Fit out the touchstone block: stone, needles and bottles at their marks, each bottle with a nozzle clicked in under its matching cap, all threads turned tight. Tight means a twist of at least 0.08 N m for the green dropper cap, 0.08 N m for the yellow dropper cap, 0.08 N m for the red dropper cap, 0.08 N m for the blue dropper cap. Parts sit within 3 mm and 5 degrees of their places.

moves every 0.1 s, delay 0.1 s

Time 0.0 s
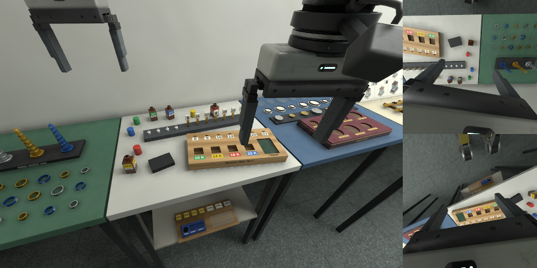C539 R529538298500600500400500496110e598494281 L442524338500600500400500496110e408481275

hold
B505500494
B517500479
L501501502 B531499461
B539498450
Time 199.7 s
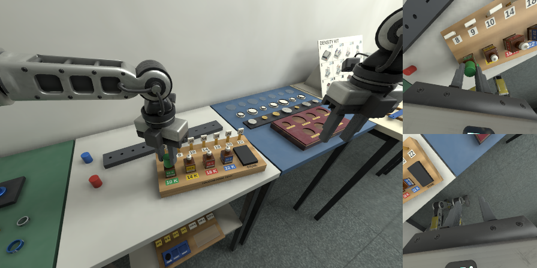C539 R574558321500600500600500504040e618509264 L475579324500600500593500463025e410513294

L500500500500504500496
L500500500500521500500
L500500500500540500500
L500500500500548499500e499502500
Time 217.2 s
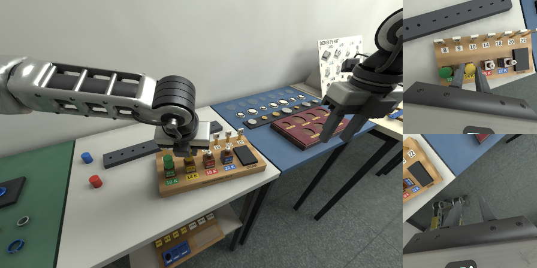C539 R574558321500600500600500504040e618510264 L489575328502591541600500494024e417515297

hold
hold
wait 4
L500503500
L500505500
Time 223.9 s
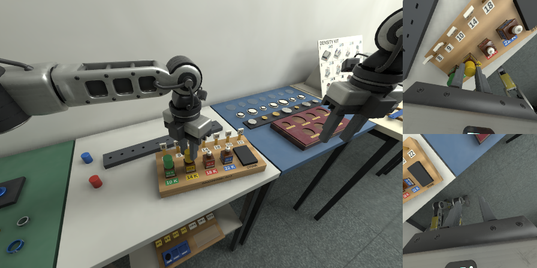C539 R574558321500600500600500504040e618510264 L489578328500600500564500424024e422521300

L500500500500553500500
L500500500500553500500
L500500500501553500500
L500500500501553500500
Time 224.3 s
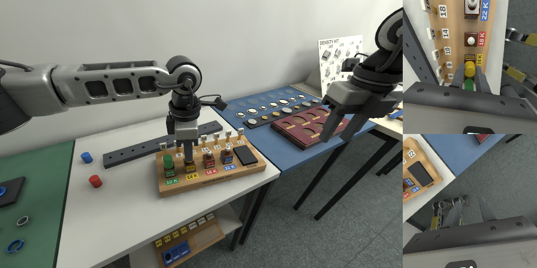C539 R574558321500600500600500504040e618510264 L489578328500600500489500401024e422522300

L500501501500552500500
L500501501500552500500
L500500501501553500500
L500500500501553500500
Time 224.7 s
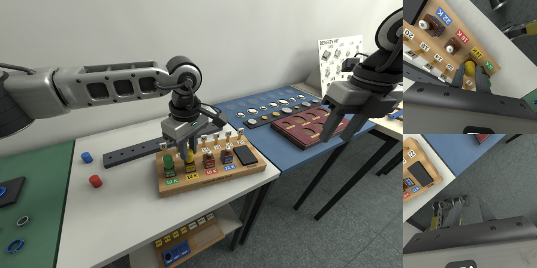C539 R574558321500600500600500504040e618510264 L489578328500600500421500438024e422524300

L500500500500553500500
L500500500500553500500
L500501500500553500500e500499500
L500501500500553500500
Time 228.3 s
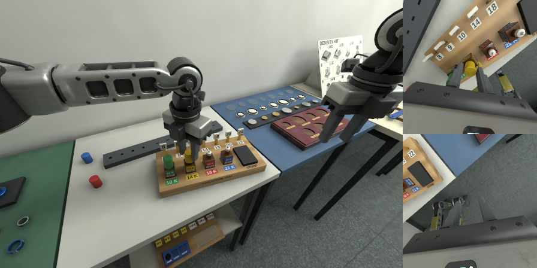C539 R574558321500600500600500504040e618510264 L489578328500600500591500459031e422521300

L500500500500447500500
L500500500500451500500
L500500500500470500500
L500500500500489500500
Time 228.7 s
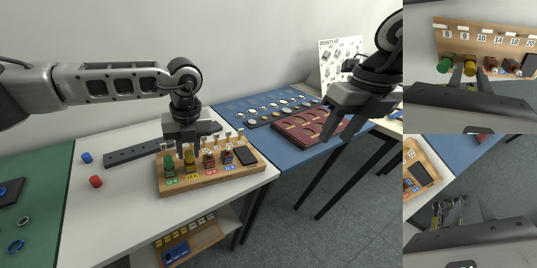C539 R574558321500600500600500504040e618510264 L489579328500600500597500524031e422520300

hold
L500500500500500500490
hold
L500500500500504500500
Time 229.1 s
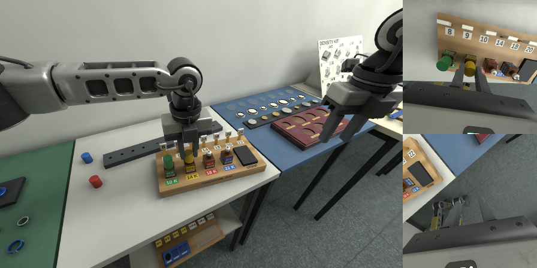C539 R574558321500600500600500504040e618510264 L489579328500600500597500526024e422520300

L500500500500523500500e501498500
L500500500500543500496
L500500500500551500500
L500500500500552499500
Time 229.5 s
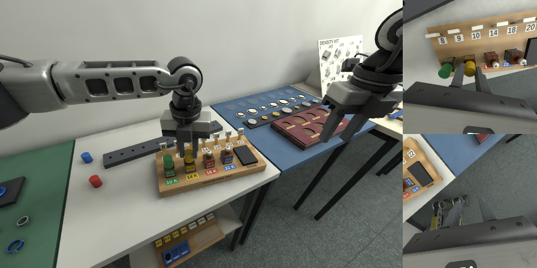C539 R574558321500600500600500504040e618510264 L489578328500600500596500473025e422520300

L500500500500553499500
L500500500500553500500
L500500500500553500500
L500500500500553500500
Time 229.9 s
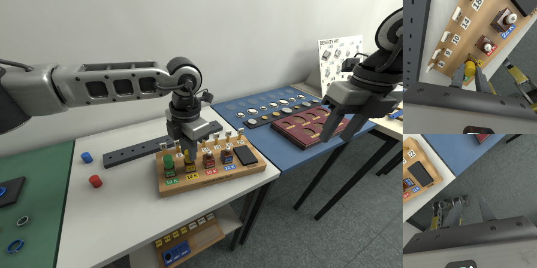C539 R574558321500600500600500504040e618510264 L489578328500600500547500412024e422522300

L500500499500552500500
L500500499500552500500
L500500500500553500500
L500500500500553501500
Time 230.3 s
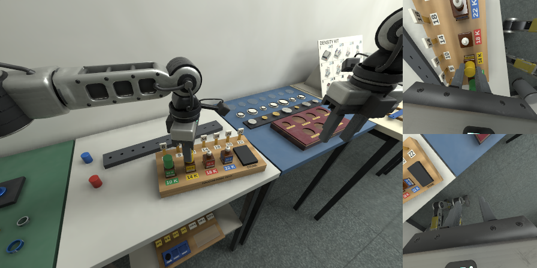C539 R574558321500600500600500504040e618510264 L489578328500600501469501405024e422523300

L500500500500553501500e501498500
L500500500500553500500
L499500500500553500500
L499500500500553501500
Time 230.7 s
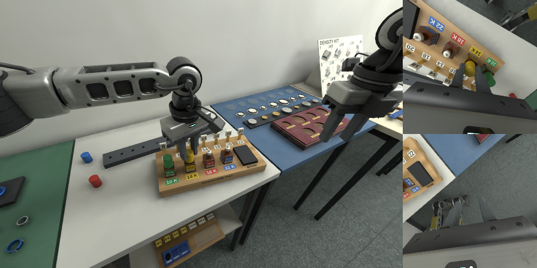C539 R574558321500600500600500504040e618509264 L489578328501600500410501456024e422523300

L500501500500553501500
L500501500500553500500
L500500500500552500500
L500500500500552500500
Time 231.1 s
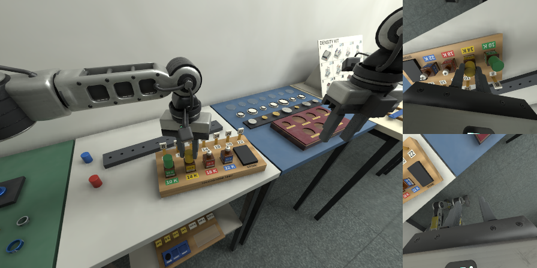C539 R574558321500600500600500504040e618509264 L489579328501600500406501534024e422525300

L500500500500553501500
L500500500501550500500
L500500501501531500500
L500500501
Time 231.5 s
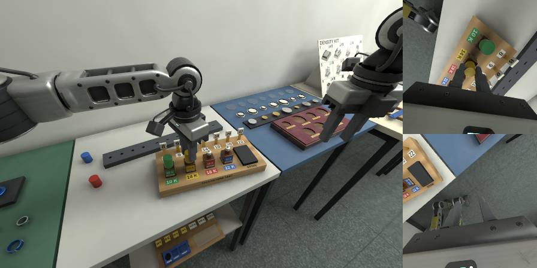C539 R574558321500600500600500504040e618509264 L489579328500600500447500585024e422525301

hold
L499500500500500500500
hold
L500500500
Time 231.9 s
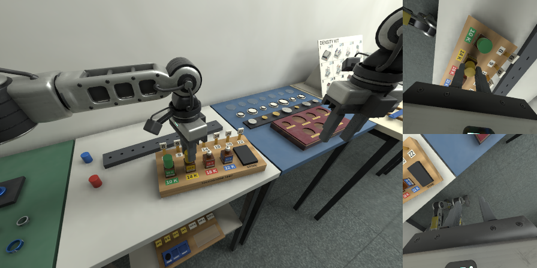C539 R574558321500600500600500504040e618509264 L489579328500600500448500585024e422525300

L500500500500500500510
L500500500500500500507
hold
hold
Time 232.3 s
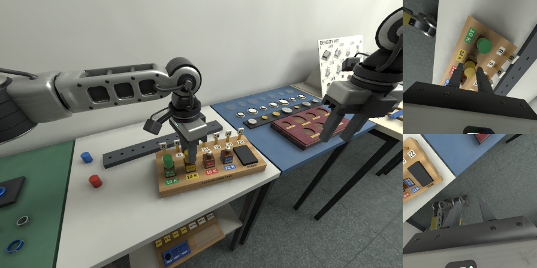C539 R574558321500600500600500504040e618509264 L489579328500600500448500585031e422525300

L500500500500496500500
L500500500500478500500
L500500500500458500500e500496500
L500500500500449500500
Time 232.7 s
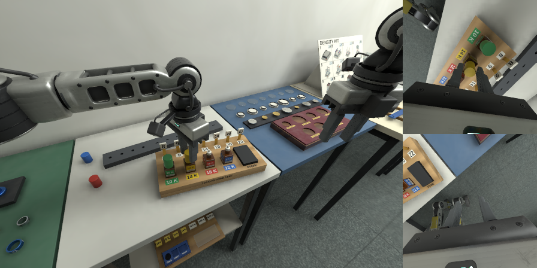C539 R574558321500600500600500504040e618510264 L489579328500600500423500564031e422525300

L500500500500447500500
L500500500500447500500
L500500500500448500500
L500500500500448500500
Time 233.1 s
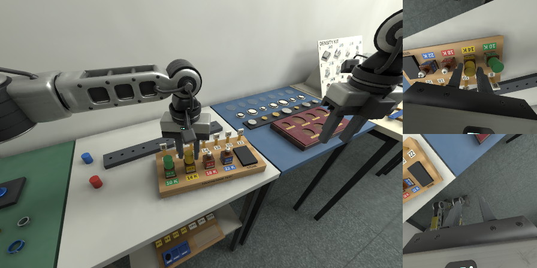C539 R574559321500600500600500504040e618510264 L489579328500600500401500489031e422525300

L500500500500447500500
L500500500500447500500e501496500
L500500500500447500500
L500499500500447500500
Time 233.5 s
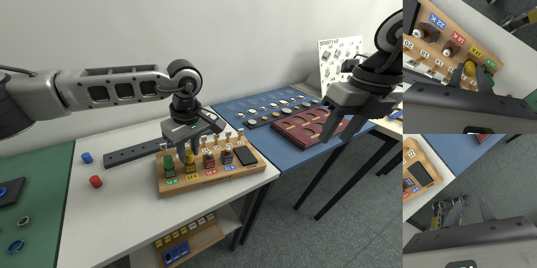C539 R574558321500600500600500504040e618510264 L489579328500600501439500421031e422523300

L500500500500447499500
L500500500500447499500
L500500500500448500500
L500500500500448500500
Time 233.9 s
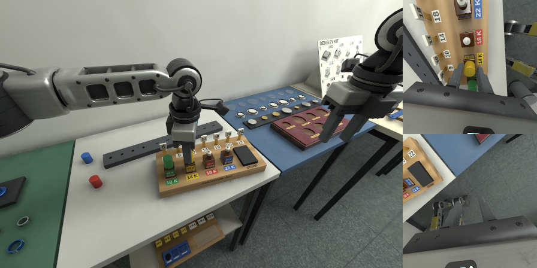C539 R574558321500600500600500504040e618510264 L489579328500600500514500401031e422523300

L500500500500447500500e501496500
L500500500500447500500
L500500500500447500500
L500500500500447500500
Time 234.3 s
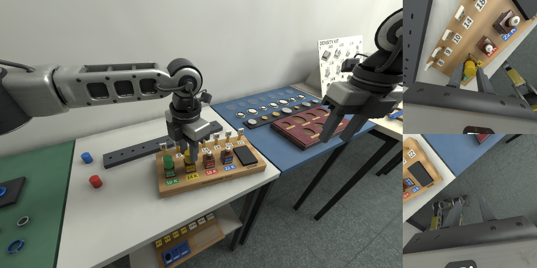C539 R574558321500600500600500504040e618510264 L489579328500600500581500442031e422522300

L500500500500447500500
L500500500500448500500
L500500500500451500500e499495499
L500500500500469500500
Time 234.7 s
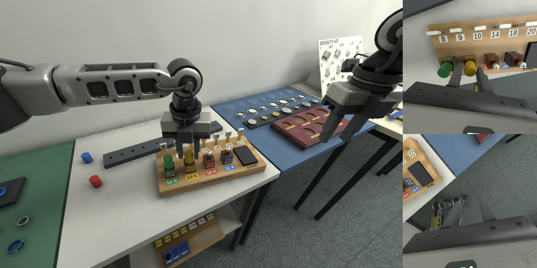C539 R574558321500600500600500504040e618510264 L489579328500600500599500516031e422520300

hold
L500500500500499500500
L500500500500500500490
hold
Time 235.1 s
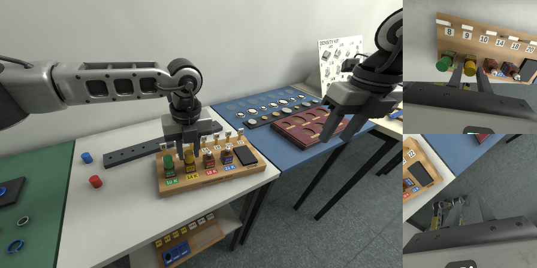C539 R574558321500600500600500504040e618510264 L489579328500600500597500526024e422520300

hold
hold
L500500500500504500496
L500500500500523500500
L500500500500542500500
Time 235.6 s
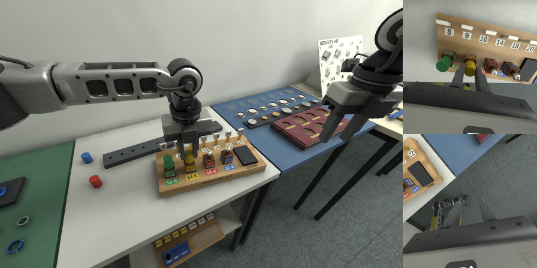C539 R574558321500600500600500504040e618510264 L489579328500600500598500519024e422520300

L500500500500551500500
L500500500500553500500
L500500500500553500500
L500500500500552500500
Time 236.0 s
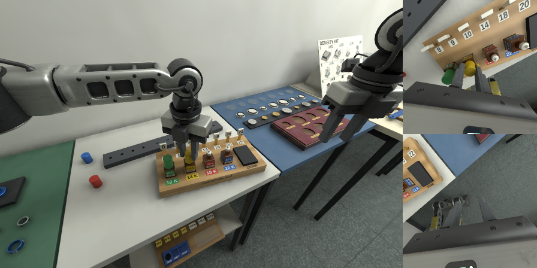C539 R574558321500600500600500504040e618510264 L489579328500600500584500445024e422522300

L500500500500552500500
L500500500500553500500
L500500500500553500500
L500500500500553500500
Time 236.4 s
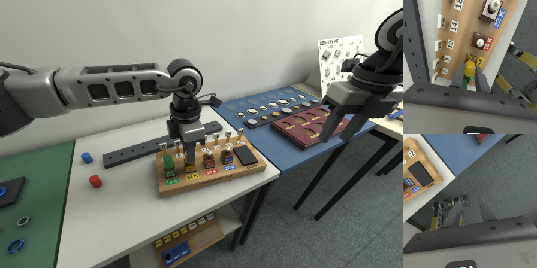C539 R574558321500600500600500504040e618510264 L489579328500600500519501402024e422523300

L500500500500553500500
L500501500499553500500
L500501500499553500500e500500500
L500500500500553500500
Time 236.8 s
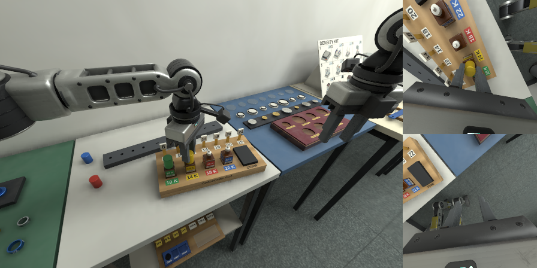C539 R574558321500600500600500504040e618509264 L489579328500600500442500418024e422524300

L500500500500553500500
L500500500500552500500
L500500500500552500500
L500500500500553500500
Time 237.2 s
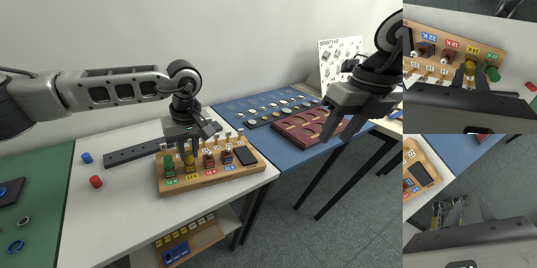C539 R574558321500600500600500504040e618510264 L489580328500600500401500484024e422525300

L500500500500553500500
L500500500500553500500
L500500500500553500500
L500501500501550501500
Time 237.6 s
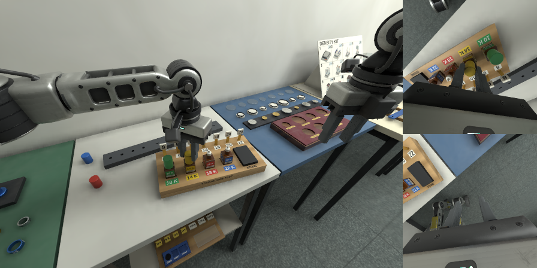C539 R574558321500600500600500504040e618510264 L489580328500600500420500560025e422526301

L500501500501532500500
L500501499500512500500
hold
hold
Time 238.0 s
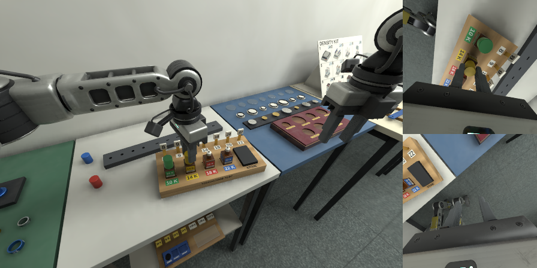C539 R574558321500600500600500504040e618510264 L489580328500600500448500585024e422526301

L499500500500500500510
hold
L500500500
hold
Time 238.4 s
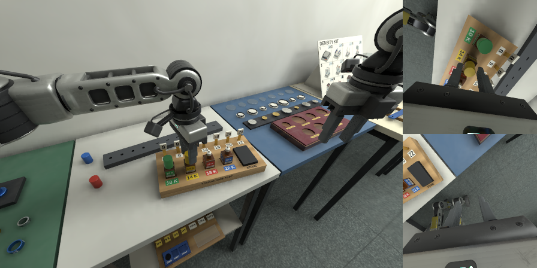C539 R574558321500600500600500504040e618510264 L489580328500600501448500585034e422526300

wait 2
L500490500
L499479500500499500500
L496472500500494500500
L491472499500486500500
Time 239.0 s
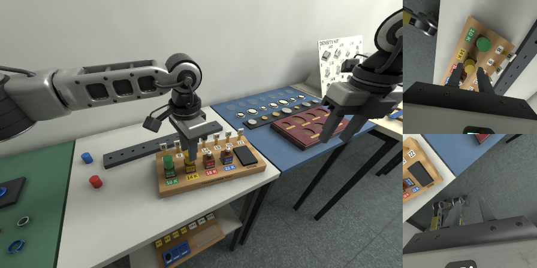C539 R574558321500600500600500504040e618510264 L489574328500600501446500584034e421522300

L482483498499471500500e486487494
L474497497499457500500
L470505496500450500500
L469508496500447500500
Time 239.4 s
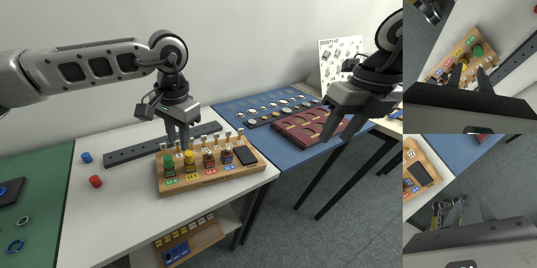C539 R574558321500600500600500504040e618509264 L480568327500600500412500548034e412519296

L468509496500446500500
L468509496499446500500
L468508496499447500500
L468508496500447500500e475500483
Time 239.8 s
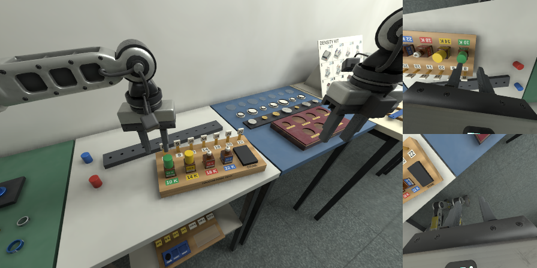C539 R574558321500600500600500504040e618510264 L466572325500600500405500468034e400521290

L468508496500446500500e476500482
L468508496500446500500e478502482
L469509496500447500500e480503482
L469508496500447500500e481502481
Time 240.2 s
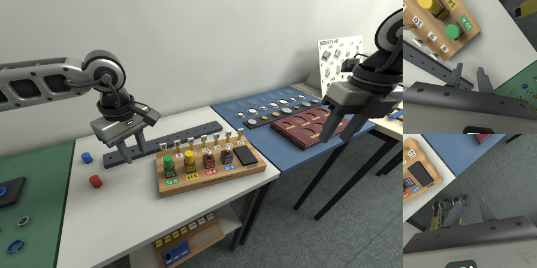C539 R574558321500600500600500504040e618510264 L451576323500600500458501409034e390521282

L468508496499447500500
L468507497500447500500
L468508497500446500500
L469508496500446500500
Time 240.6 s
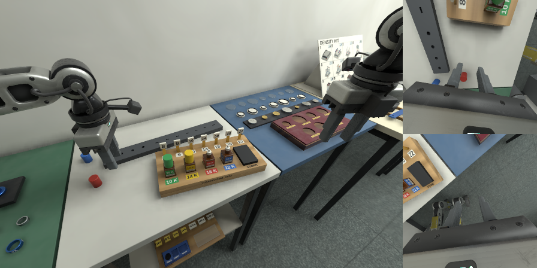C539 R574558321500600500600500504040e618509264 L437578322500600500537500407034e382523273

L469508496500447500500
L470509496500450500500e489501482
L477511497500461500500
L485513499500475500500
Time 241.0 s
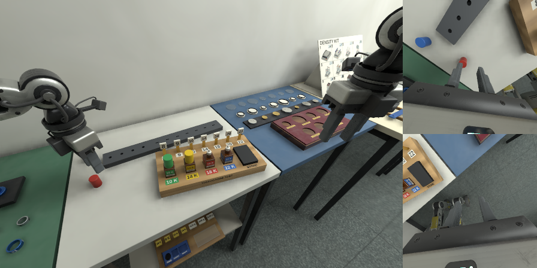C539 R574558321500600500600500504040e618510264 L424583320500600500591500459034e377525264

L492516499499487501500
L497515500500495501500
L500509500
L500503499500500500500
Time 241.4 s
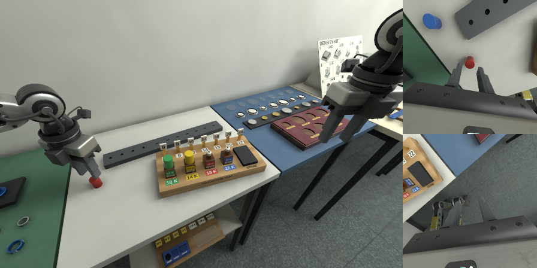C539 R574558321500600500600500504040e618510264 L421589320500600500597500476034e376527264

hold
hold
hold
L500507501
L500515501
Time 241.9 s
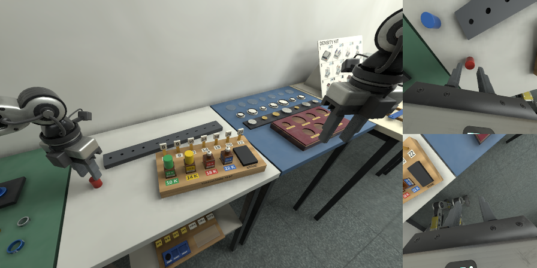C539 R574558321500600500600500504040e618510264 L421590320500600500597500476034e376527264

L500517501
L500514500
L500508500
hold
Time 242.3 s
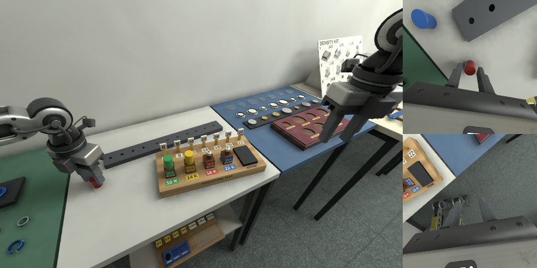C539 R574558321500600500600500504040e618510264 L421596320500600500597500476034e376529264

hold
L500500500500500500487
hold
hold
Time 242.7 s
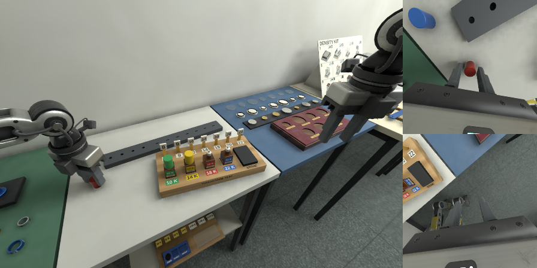C539 R574558321500600500600500504040e618510264 L421597320500600500597500476024e376529264

hold
hold
L500500500500500500496
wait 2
L500490500
L501478500
L503467500500498500500
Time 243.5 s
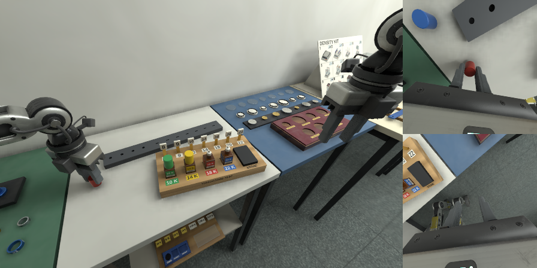C539 R574558321500600500600500504040e618510264 L421592320500600500597500476024e376528264

L506462501500495500500
L514464502500491500500
L522470504500486500500e509486514
L531479505499479500500e515487522
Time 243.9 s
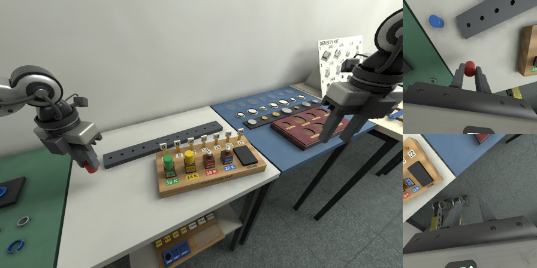C539 R574558321500600500600500504040e618510264 L427577321500600501600500490024e378523267

L539486506499474500500e520489527
L544491507500472500500
L546493507500470500500
L547493507500469499500
